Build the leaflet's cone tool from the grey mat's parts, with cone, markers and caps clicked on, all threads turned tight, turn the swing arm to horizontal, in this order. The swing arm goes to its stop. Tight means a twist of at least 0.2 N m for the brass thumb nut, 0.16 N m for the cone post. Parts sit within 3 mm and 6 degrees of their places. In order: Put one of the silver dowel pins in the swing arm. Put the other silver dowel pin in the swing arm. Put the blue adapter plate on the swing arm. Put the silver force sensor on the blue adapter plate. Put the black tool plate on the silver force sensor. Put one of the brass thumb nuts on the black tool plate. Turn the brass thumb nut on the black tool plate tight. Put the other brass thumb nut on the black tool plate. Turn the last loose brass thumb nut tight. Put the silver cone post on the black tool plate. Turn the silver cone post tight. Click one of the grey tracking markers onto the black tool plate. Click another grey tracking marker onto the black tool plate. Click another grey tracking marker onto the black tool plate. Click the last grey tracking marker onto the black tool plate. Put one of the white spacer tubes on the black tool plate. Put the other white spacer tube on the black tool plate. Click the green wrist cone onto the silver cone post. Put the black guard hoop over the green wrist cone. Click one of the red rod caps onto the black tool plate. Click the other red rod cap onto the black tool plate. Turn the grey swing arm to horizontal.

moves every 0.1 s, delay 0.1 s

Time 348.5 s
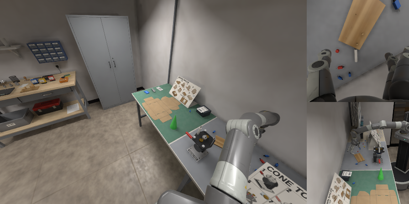C538 R686690367501600505519495598152t500410677i530622659m500590678r470625657e600596322

R503504499499499499500t500509499m500489500
R504510499499499499500t500509499m500490500
R507517498499499498500t500508499m500489499
R509520498499499497500t500507499m500489499
R510522498499498497500t500506500m500489500
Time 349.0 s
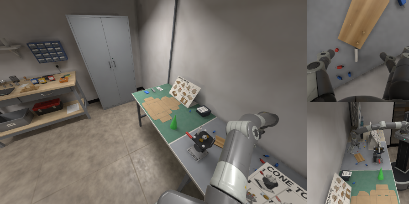C538 R688694367503600503518496598126t500423676i530622659m500573678r470625657e601599322

R511524497498498496500t500507500m500488500
R512523497498498496500t500507500m500487500
R512519498498498496500t500508500m500488500
R510515498499498496500t500509500m500488499
R508513498499499497500t500509500m500488494
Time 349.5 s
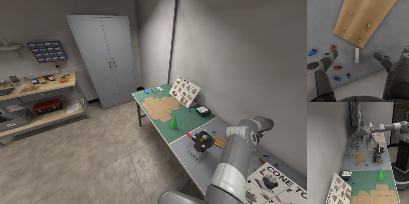C538 R694705365508600500515499599101t500431676i530622659m500556678r470625657e605609321

R506512498499499498500t500509500m500488489
R503512499t500510500m500487484
R502508500t500510500m500489488
Rt500510499m500490493
Rt500511493m500491498
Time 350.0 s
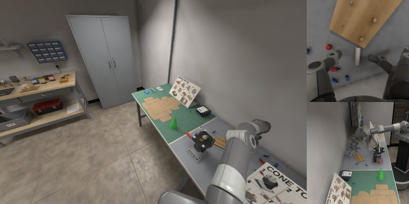C538 R697713365512599498513500599066t500445676i530622659m500534662r470625657e606615320

Rt500512488m500494499
Rt500512484m500496500
Rt500512487m500498500
Rt500509492
Rt500507497
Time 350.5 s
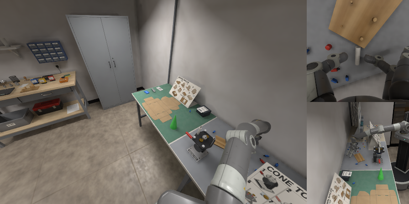C538 R697713365512599498513500599039t500464661i530622659m500525660r470625657e606615320

Rt500505500
Rt500501502
Rt500504501i500504497
Rt500503500
Ri500502498
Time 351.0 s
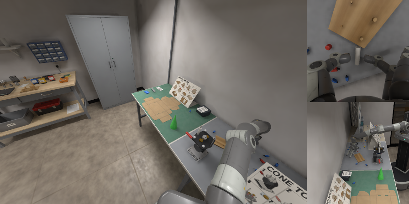C538 R697713365512599498513500599031t500470658i530623659m500525660r470625657e606615320

R501506500
R502512500
R502516499
R502516500
R501513500
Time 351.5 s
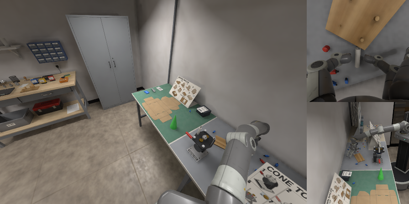C538 R698717364512599498513500599029t500473658i530625657m500525660r470625657e608619319

R501510500
R501506499
hold
hold
Rt500502500m500497500
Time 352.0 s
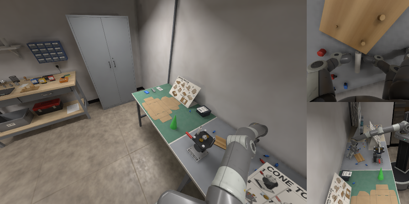C538 R698722364512599498513500599029t500473658i530625657m500525660r470625657e609623318

Rt500504500m500495500
Rt500504500m500495500
Rt500504500m500495500
Rt500504500m500495500
Rm500495500
Rt500504500m500495500
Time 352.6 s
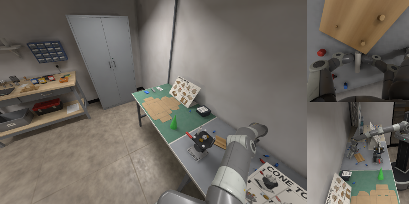C538 R698722364512599498513500599018t500477658i530625657m500518660r470625657e609623318

Rt500504500m500495500
Rt500500499m500499499
Rt500502498i500498502m500495497r500499501
Rt500505496i500493506m500490494r500495504
Rt500508495m500486492r500491507
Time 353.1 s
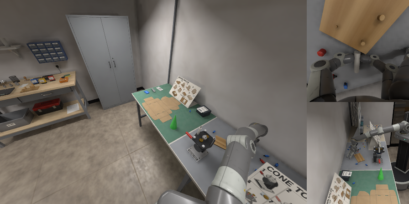C538 R698722364512599498513500599012t500479658i530625657m500515660r470625657e609623318

Ri500493506r500492507
Rt500509496i500492506m500487493r500492506
Rr500492506
Ri500492506r500492505
Ri500492506r500492505
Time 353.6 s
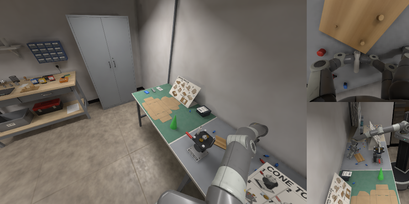C538 R698722365512599499513499599009t500481657i530619662m500513659r470613667e609622318

Rr500492505
R500500499i500492506r500492505
R500499499
R500498498i500492505r500494503
R499498498i500492505
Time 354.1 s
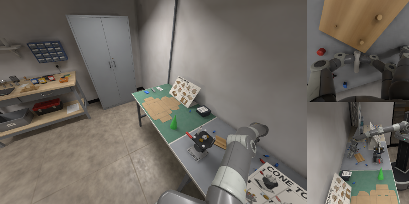C538 R699721365512599500513499599009t500481657i530615665m500513659r470605672e609621318

R499496499i500492505r500496502
R499494500i500492505r500496502
R500492500i500492505r500496502
R500490500i500492505
R498485499500500501500i500493504r500497501
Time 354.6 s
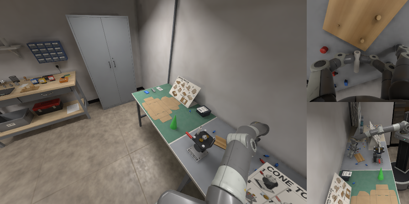C538 R698718364512599499513500599009t500481657i530605672m500513659r470598675e609620318

R494480498500502502500e494486505
R488476497501504505500
R481473497501506508500
R475470494502509511500
R469470492503511514500
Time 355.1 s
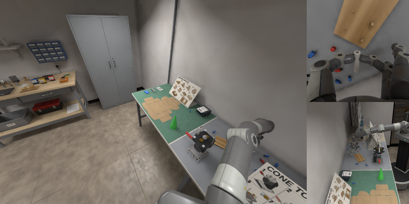C538 R694708364507600500517499599009t500481657i530598675m500513659r470595676e606610320

R466469492504511516500
R466468492504511516500
R466468492505512516500
R466468492505512516500e495471492
R466467492506512516500e494471491
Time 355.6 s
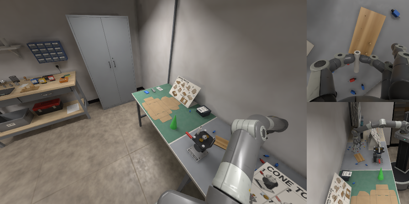C538 R675690359480597510539499592009t500481657i530598675m500513659r470595676e602591318

R467467492507511516500e494469488
R467467491508511515500e494468486
R467467491508511515500
R466468491509511514500
R466468491510511514500
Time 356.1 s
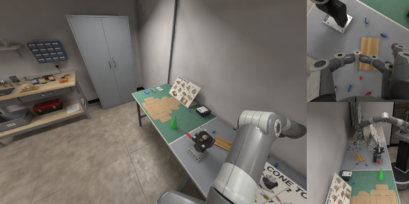C538 R656671356459586530558499581009t500481657i530598675m500513659r470595676e596572312

R466468491510511514500
R466469492511511514500
R465471492512511513500e486472480
R463472491512511512500
R462473491513511512500
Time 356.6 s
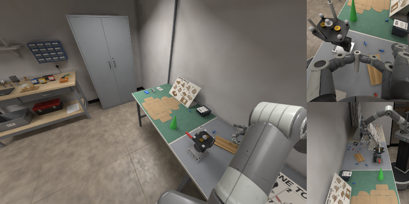C538 R637654352451566557575499566009t500481657i530598675m500513659r470595676e589554300

R463475491514511512500
R463476492515511511500
R461476493515510510500
R463477493514510509500
R466478493514509508500
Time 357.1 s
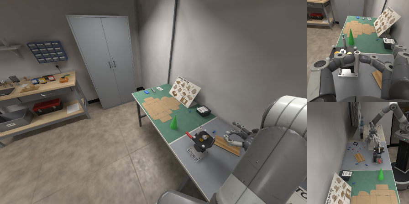C538 R616639348456538581588499548009t500481657i530598675m500513659r470595676e579540287

R471481495512508506500
R476485496510507505500
R480493497508505504500
R486500498506503503500
R493502499504501502500
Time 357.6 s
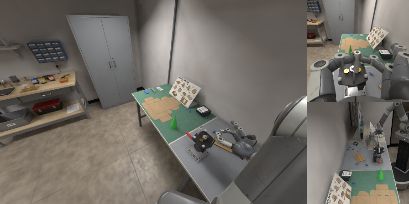C538 R602630346468516593594500533009t500481657i530598675m500513659r470595676e574534278

hold
hold
R500501501499500499500
R500502503498500499500
R500503503
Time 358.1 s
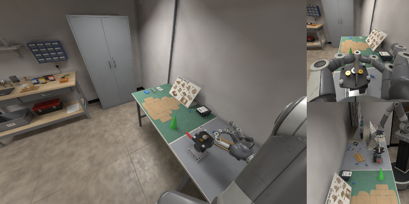C538 R600630345468512594595500532009t500481657i530598675m500513659r470595676e574535278

R500505502e501503507
R500506501e502504508
R500506500
R500506500
R500506500
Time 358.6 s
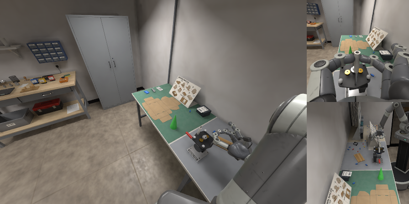C538 R600633346468514594595500532009t500481657i530598675m500513659r470595676e575536281

R500506500
R500506500
hold
hold
hold
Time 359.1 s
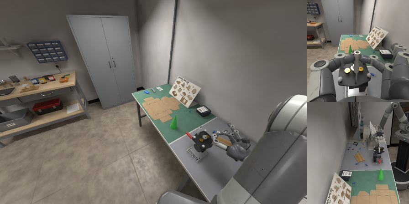C538 R600636346468514594595500532009t500481657i530598675m500513659r470595676e577538283

R500505500
R500511500
R500515500
R500517500
R500518500
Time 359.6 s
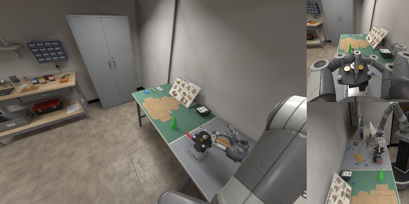C538 R599640346468514594595500532009t500481657i530598675m500513659r470595676e581541286

R500519500
R500520500
R500520499
R500518500
R500516500
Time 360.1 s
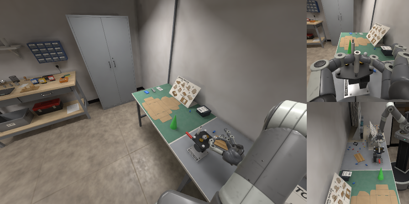C538 R600651346468514594595500532009t500481657i530598675m500513659r470595676e589549292

R499513500
R500509500
R500505500
hold
hold
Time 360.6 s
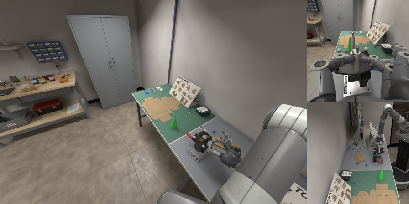C538 R600657346468513594595500532009t500481657i530598675m500513659r470595676e594553294

Rt500504498m500493497
Rt500499500m500499500
Rt500498500m500501500
Rt500497500m500502500
Rt500496500m500503500
Rt500494500i500508496m500508500r500508496
Ri500515491m500509500r500517491
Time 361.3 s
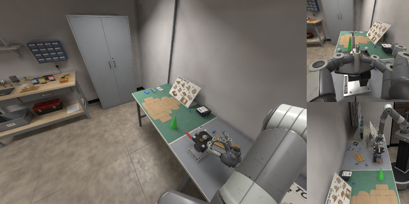C538 R600657346468514594595500532016t500477658i530598675m500516660r470595676e594553294

Rt500498500i500516490m500506500r500517490
Ri500513491r500516489
Ri500512490r500514489
R501498496i500510492r500511491
R503495490i500508494
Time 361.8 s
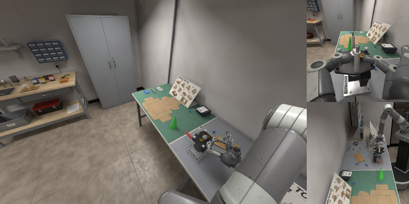C538 R600657346468514594595500532026t500474657i530618662m500523660r470619661e594553294

R506492483r500504497
R508489477i500501499
R507490480
R503495491e500498496
Ri500502498
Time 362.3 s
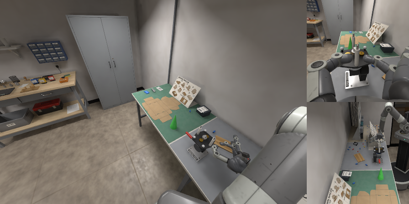C538 R603652337469514594595500531026t500474658i530623659m500523660r470625657e595550288

R500501501
Ri500503497
hold
hold
hold
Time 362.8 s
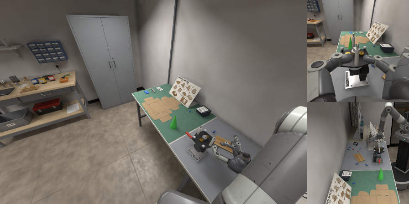C538 R603653337468514594595500532026t500474658i530622659m500523660r470625657e595550288

hold
Rt500498503m500503503
Rt500485513m500517513
Rt500461521m500541520
Rt500445517m500552516
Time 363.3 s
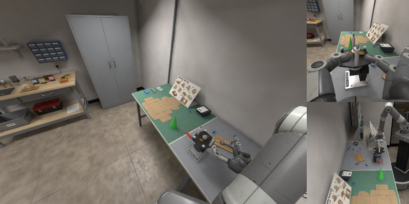C538 R603653337468514594595500532042t500467665i530622659m500533669r470625657e595550288

Rt500451507m500545506
Rt500467499m500527499
Rt500482496m500516497
Rm500508498
hold
